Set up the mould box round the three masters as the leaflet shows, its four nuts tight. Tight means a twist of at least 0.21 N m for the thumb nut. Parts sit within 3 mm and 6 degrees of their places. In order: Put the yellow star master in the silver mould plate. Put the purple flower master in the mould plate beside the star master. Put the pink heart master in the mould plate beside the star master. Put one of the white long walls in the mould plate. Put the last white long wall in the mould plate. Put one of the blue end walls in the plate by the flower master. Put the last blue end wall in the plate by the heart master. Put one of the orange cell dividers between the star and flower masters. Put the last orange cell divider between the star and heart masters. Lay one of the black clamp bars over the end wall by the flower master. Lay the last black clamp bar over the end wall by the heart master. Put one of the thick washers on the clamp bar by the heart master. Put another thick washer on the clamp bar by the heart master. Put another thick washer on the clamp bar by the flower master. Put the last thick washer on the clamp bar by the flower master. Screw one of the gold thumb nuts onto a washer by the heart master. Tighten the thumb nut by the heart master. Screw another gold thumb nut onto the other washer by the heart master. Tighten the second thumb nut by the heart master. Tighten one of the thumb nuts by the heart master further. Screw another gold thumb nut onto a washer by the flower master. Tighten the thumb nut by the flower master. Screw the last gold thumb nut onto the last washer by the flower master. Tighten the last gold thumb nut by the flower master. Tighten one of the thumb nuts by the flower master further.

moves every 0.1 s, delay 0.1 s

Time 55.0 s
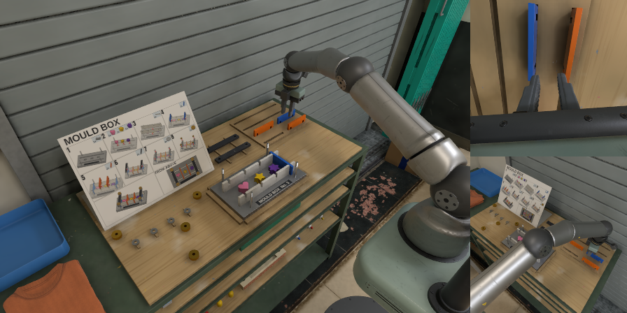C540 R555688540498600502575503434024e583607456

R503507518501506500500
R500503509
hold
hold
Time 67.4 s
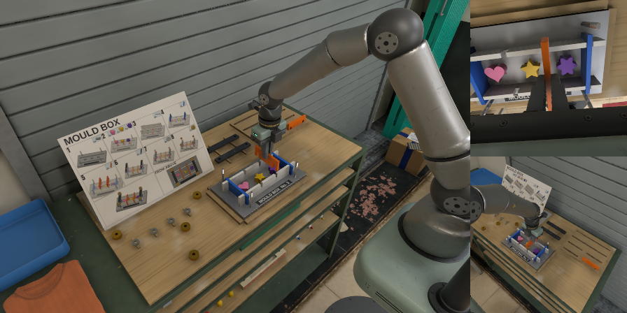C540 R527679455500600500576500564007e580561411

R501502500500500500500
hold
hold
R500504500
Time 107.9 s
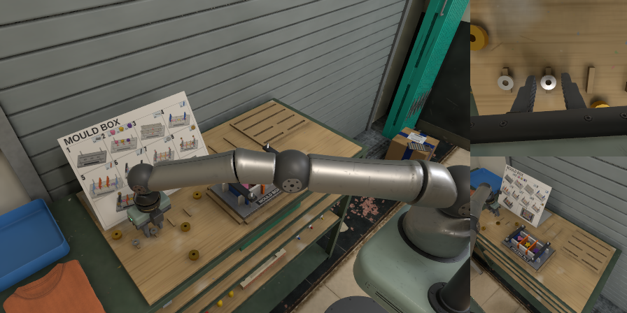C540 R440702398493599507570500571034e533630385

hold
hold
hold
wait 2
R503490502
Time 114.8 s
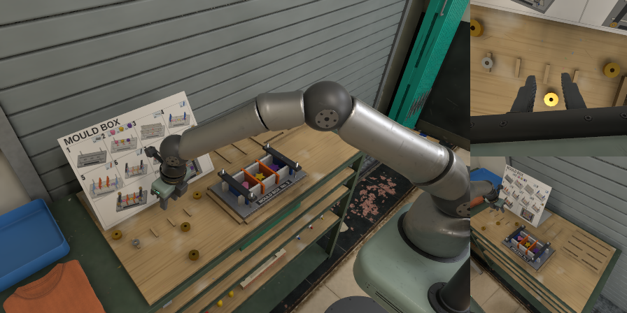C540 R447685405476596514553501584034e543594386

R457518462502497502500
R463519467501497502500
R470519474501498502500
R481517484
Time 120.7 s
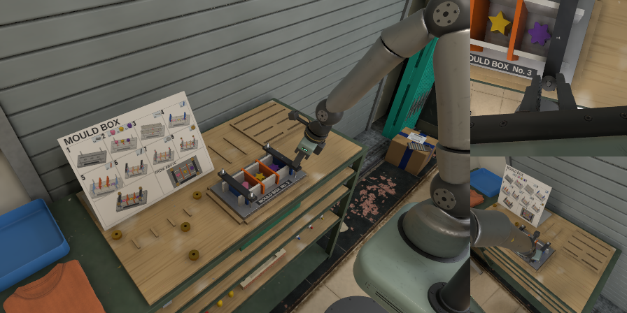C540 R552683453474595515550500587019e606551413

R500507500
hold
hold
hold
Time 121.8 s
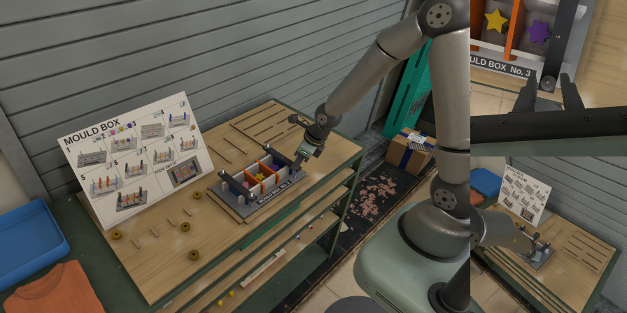C540 R552686453474595516550500587031e604552415

R499482499500499500500
R493479498500497499500
R483481497500494498509
R467484493501489496500
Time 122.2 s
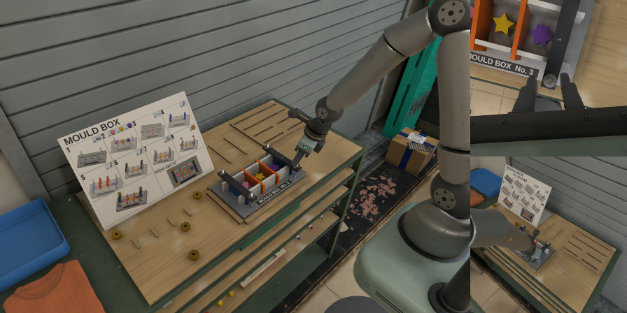C540 R549678453474595515547499588032e607550410

R453488489502484494500
R444493487503480493500
R442497487503477492500
R442500486502475492500
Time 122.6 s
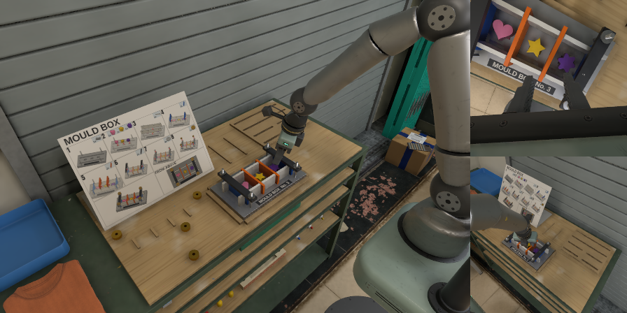C540 R528674448480597512522493597040e594554411

R442503486501474492500
R442505486500473493500
R442508487500473493500
R443512487500474494500
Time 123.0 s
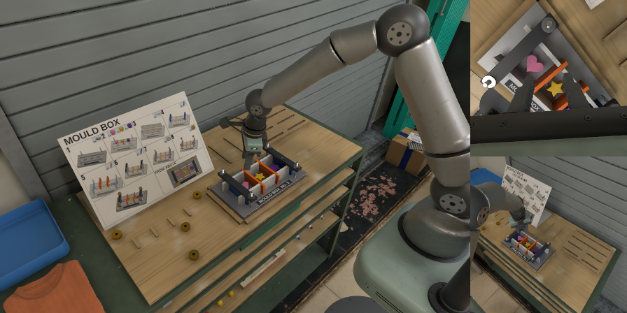C540 R503675442489599506481492598040e577566417

R443517486499474494500
R446523488499475495500
R451528489499478496500
R463531491499482497500
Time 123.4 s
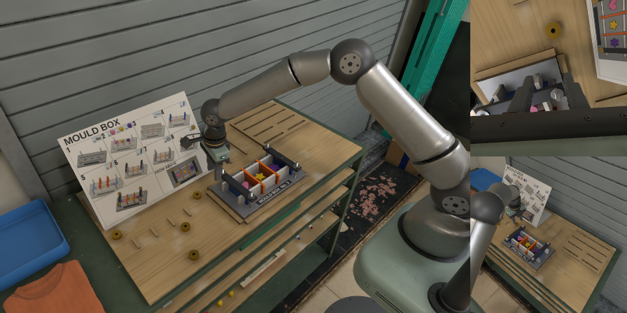C540 R478684436497600502444497583040e558588420

R476531495499486498500
R487525498499492499500
R494517499500496500500
R498509500
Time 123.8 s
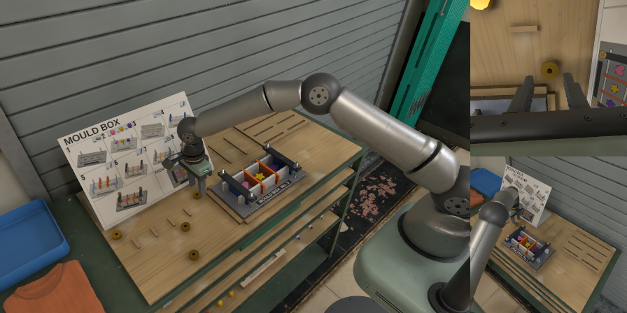C540 R469695434500600500431500572040e551600420

hold
hold
hold
R501506500
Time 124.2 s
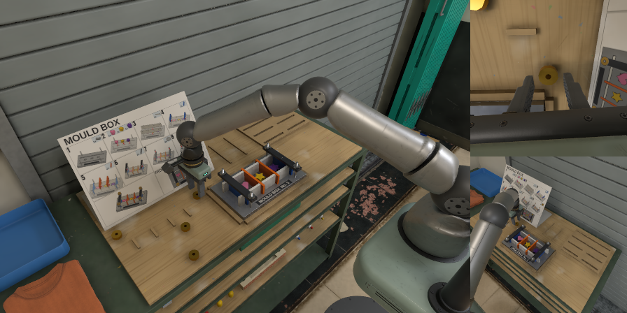C540 R469697434500600500429500571040e550602420

R501513501
R500514501
R500511500
R500506499
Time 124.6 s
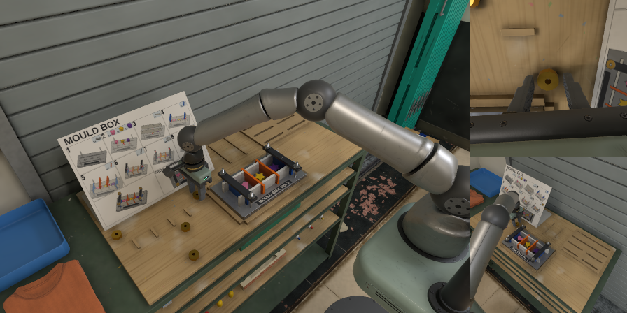C540 R469703434500600500430500571040e549605421

hold
hold
R500500500500500500460
hold
hold
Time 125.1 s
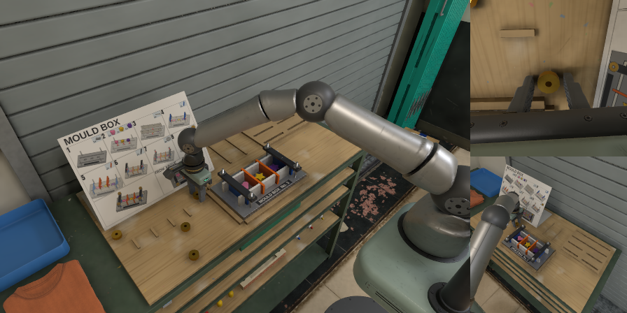C540 R469703434500600500430500571028e549605421

hold
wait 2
R500492501500497500500
R500484501500491500500
R502478501500479500500
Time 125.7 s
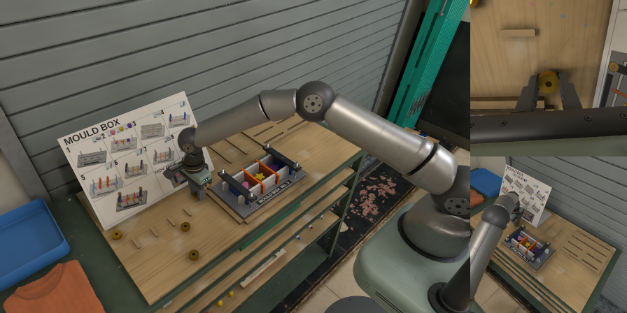C540 R469701434500600500427500568028e550603421

R503475501499467500500
R505474502500461500500
R506476503500458500500
R507478504500457499500
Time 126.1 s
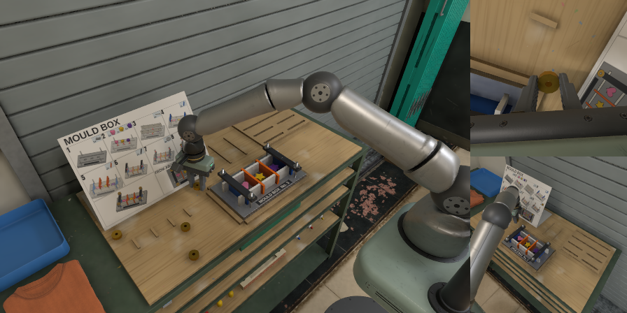C540 R470692435500600500405500532028e554599423

R509479505500457500500e514492514
R511481505500457500500
R514483507500457500500
R515485507499457500500
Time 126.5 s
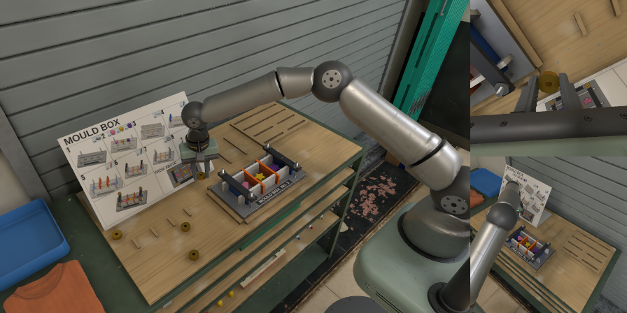C540 R475681437500600500409500459028e561594430

R517487509499457500500
R519491510500457500500
R521493510500459500500
R520497509500464500500
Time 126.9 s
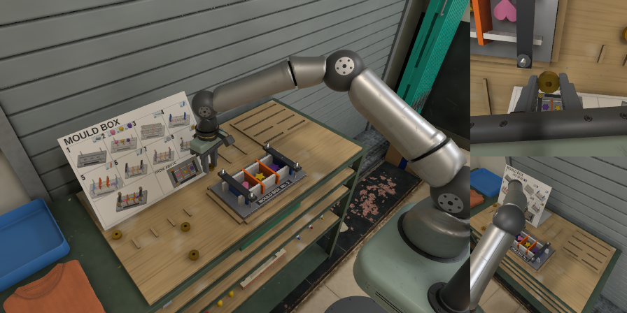C540 R482677440500600500446500416028e568591435

R518502508500471500500
R513505506500481500500
R508506504499491500500
R503505502500497499500
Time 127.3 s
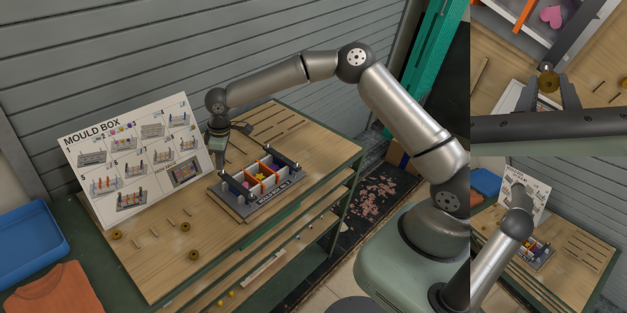C540 R490677444500600500488500401028e575589440

R501502500500499499500
hold
hold
R500504500500500501500
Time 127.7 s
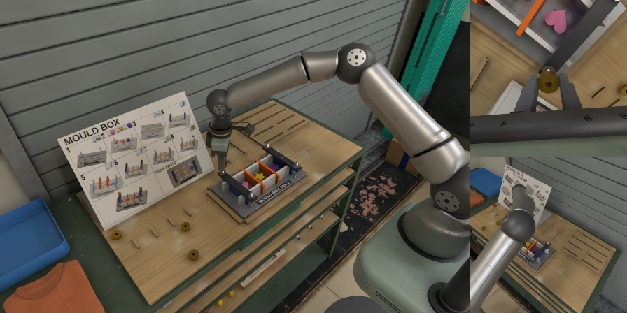C540 R490678444500600500491500400028e575590441

R500507499
R500508500
R500507500
R500508500
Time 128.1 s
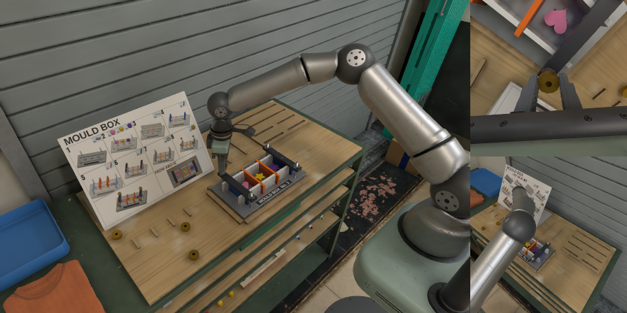C540 R490681444500600500491500400028e575590441

R500508500
R500505500
hold
hold
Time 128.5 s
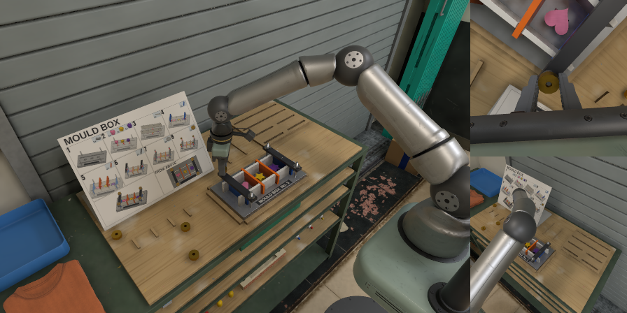C540 R490683444500600500491500400027e575591442

R500501499499524500500
R500501499499548500500
R500501499500555499500e495492490
R500501500500556499500
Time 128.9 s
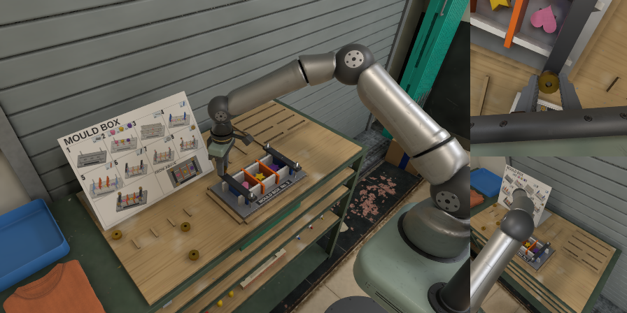C540 R490683444499600500456499410027e574589439

R500501500499557500500
R500501500500557500500
R500501500500556499500
R500501500499556499500
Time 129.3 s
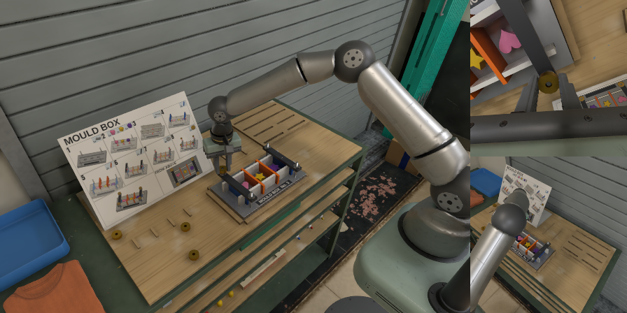C540 R490683444499600500403499475027e571585434

R500501500500556500500
R500501500500556499500
R500501500499557499500
R501501500500557499500
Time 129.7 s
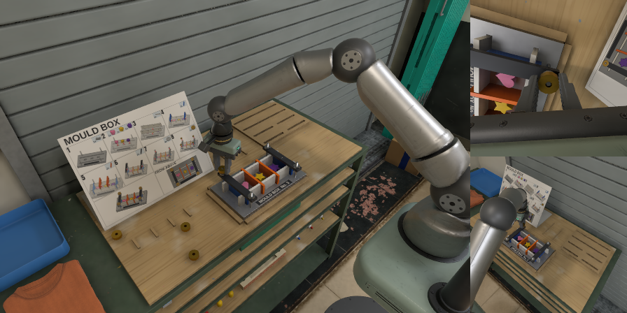C540 R490684444499600500424500565027e567581426

R501500500500556499500
R501500500500556499500
R501500500499556499500
R501500500499556499500
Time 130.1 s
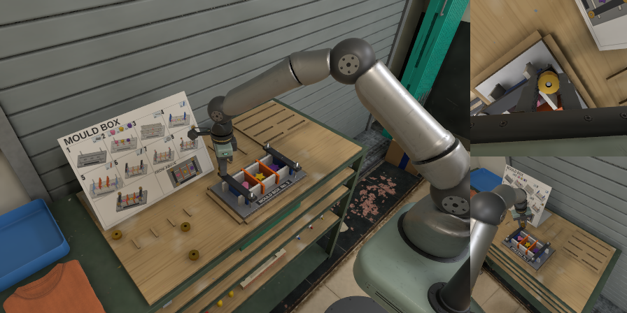C540 R490684444499600500490500600027e565579420

R501500500499556499500
R501500499499557499500
R501500499499556499500
R501500499499556500500
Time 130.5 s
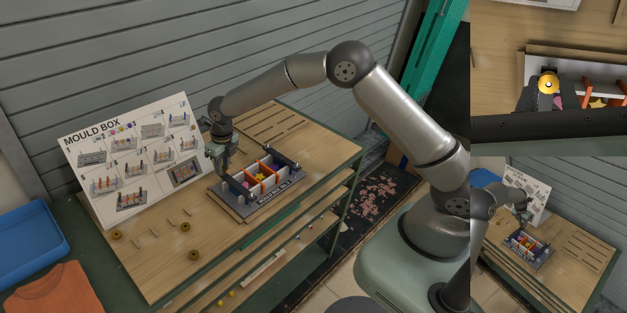C540 R490684444499600500577500564027e561578411

R501500499499556500500
R500500499499557500500
R500500499499556500500
R500500499499556500500
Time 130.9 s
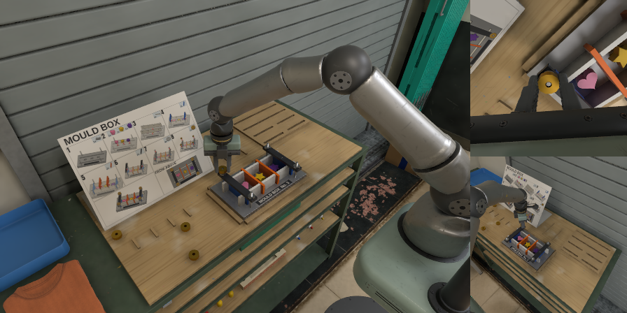C540 R490684444499600500599501483027e557578404

R500500499499556500500
R500500499499556500500
R500500499500556500500
R500500499500556499500
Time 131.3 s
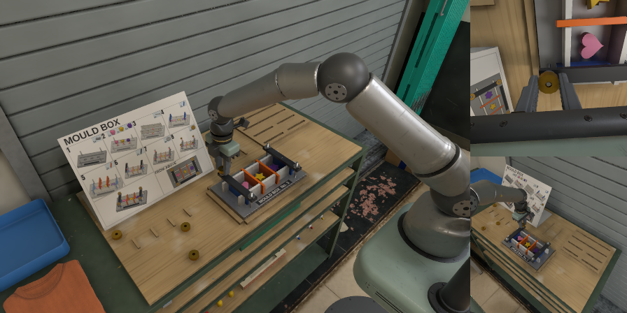C540 R490684444499600500560500420027e555579399

R500500500499556499500
R500499500499556500500
R500499500500557500500
R500500500500554499500e488512480
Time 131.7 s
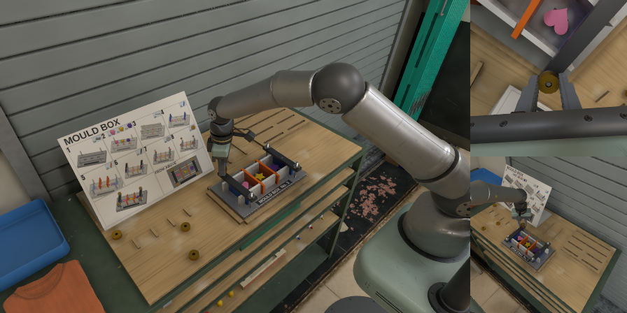C540 R490684444499600500479500402027e551582393

R501500500499539499500e482521470
R500500500500523500511e480528465
R500499500500511500500e487521477
R500500500
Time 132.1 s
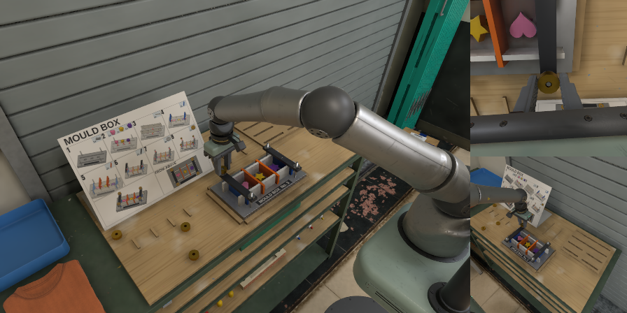C540 R490684444499600500425499434038e544592379

hold
R500501500500495500500
R500500500501475500500
R501500501501455500500
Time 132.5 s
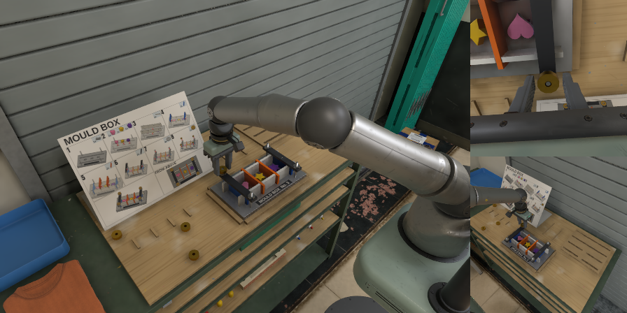C540 R490684444499600499426499432038e543592379

R501500500500446500500
R500500500500443500500
R500500500500443500500
R500500500500444500500
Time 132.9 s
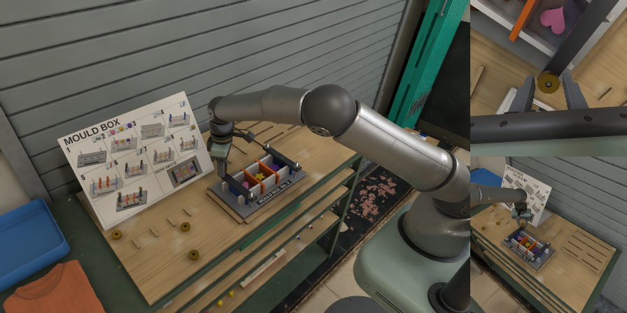C540 R490684444499600500505500400038e547586385

R499500500500444500500e507492512
R500500500500443500500
R500500500500443500500
R500499500500444500500
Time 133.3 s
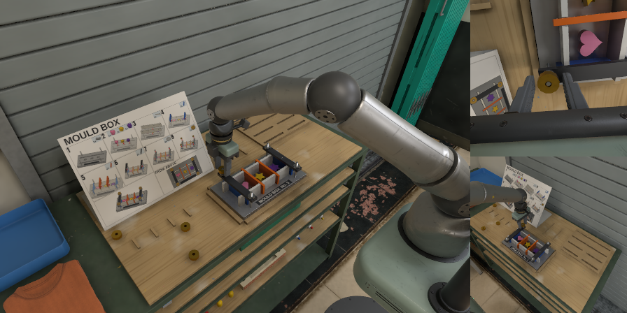C540 R490684444500600500573500431038e549583390

R500500500500444501500
R500500500500443501500
R501500500500444500500e506496512
R500500500500444500500
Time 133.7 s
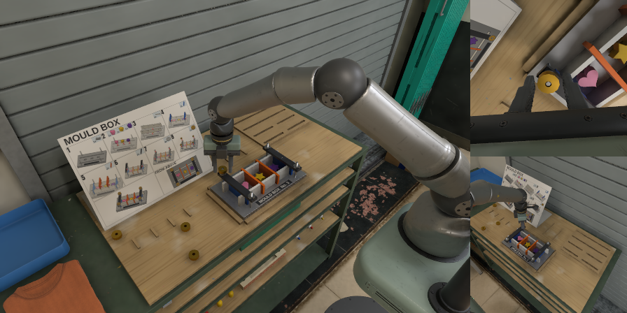C540 R490684444499600500598501522038e554580398

R500500500500444500500
R500500500500443500500
R500500499500443500500
R500500500500444500500
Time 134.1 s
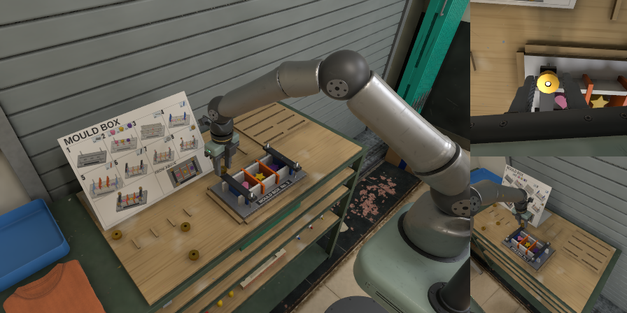C540 R490684444500600499547501589038e557578405

R500500501500444500500
R500500500500444501500
R500500500500444501500
R500500500501444500500
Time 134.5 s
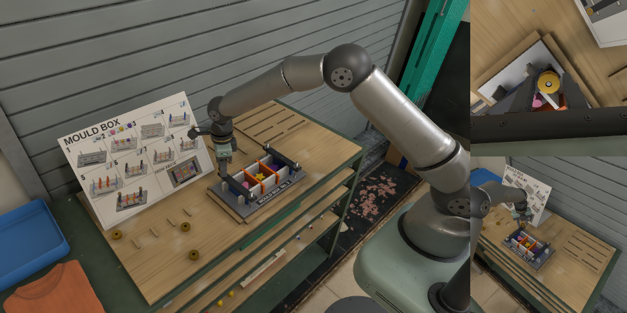C540 R490684444499600499473501596038e560578411

R500500500501443500500
R500500500500443500500e507502513
R500500500500444500500
R500500499500444500500
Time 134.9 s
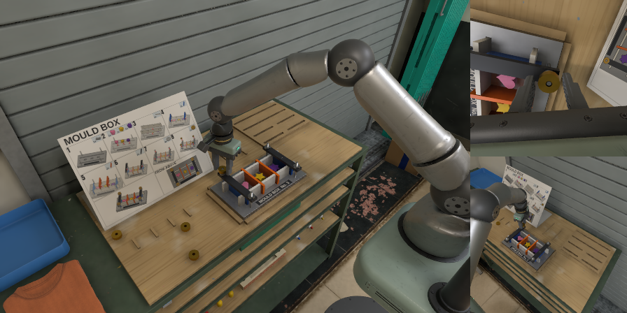C540 R490684444500600500405500532038e564579418

R501500500500444500500
R500501501500444500500
R499501500500444500500
R500500500500444501500
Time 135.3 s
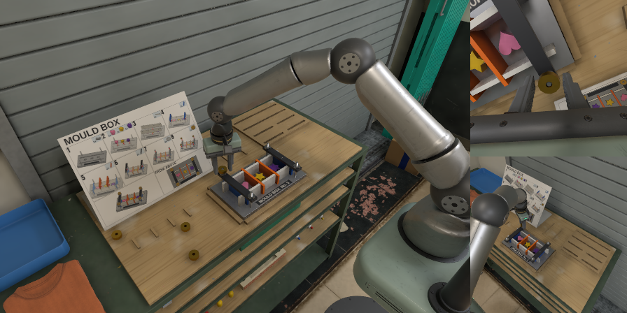C540 R490684444500600500409500458038e567581424

R501500500500449500500
R500500500500454500500
R500501499499461500500e511515526
R501501499499473500500e516527539
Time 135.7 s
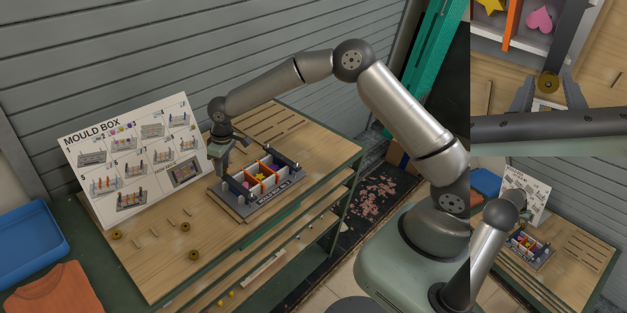C540 R490684444500600500473500404038e571585434

R500500502500484501484e515527534
R499499501
hold
hold
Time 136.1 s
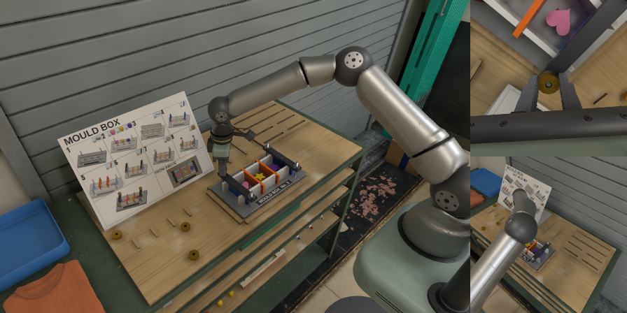C540 R490684444499600500494500400027e575592443

R500499499500500500493
R500499499500500500504
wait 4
R500499499500524500500
R500499499500548500500e496492492
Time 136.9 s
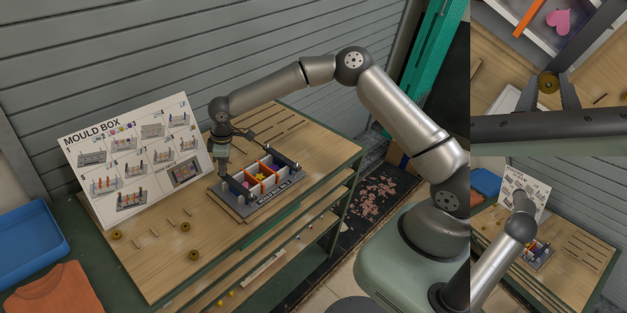C540 R490684444499600500489500401027e575592442

R500499499500556500500
R500499500499557500500
R500499500499557500500
R500499500500556499500
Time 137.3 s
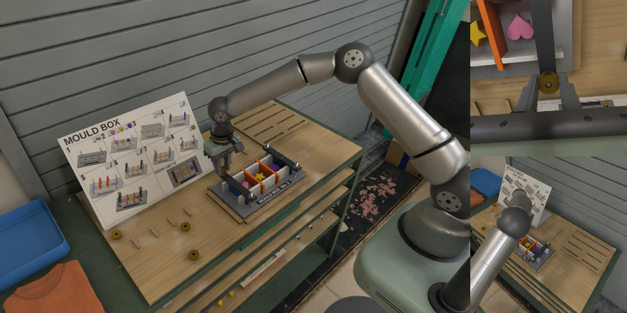C540 R490684444499600500418499443027e573588438

R500499500500556499500
R500499500500556500500
R500499500500557500500
R500499500500557499500
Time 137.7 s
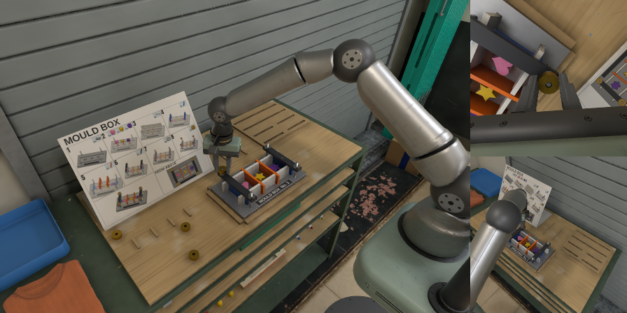C540 R490684444499600500403499525027e570584431

R500499500500556499500
R501499500499556499500
R501499500499557500500
R501499500500557500500
